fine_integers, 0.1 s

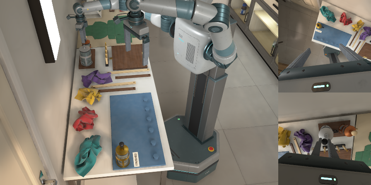R 471 -761 234, 0 1 -100, -68 -74 -1, 25. L 584 141 647, 0 0 -100, 0 -100 0, 128. Base. Camera 1169 1035 1377, -41 -62 -67, -83 56 -1
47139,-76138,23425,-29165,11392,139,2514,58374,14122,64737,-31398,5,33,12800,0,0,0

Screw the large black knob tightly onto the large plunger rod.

47317,-77375,22365,-29405,11045,59,0,58351,14150,64728,-31407,4,36,12800,-2,0,-2
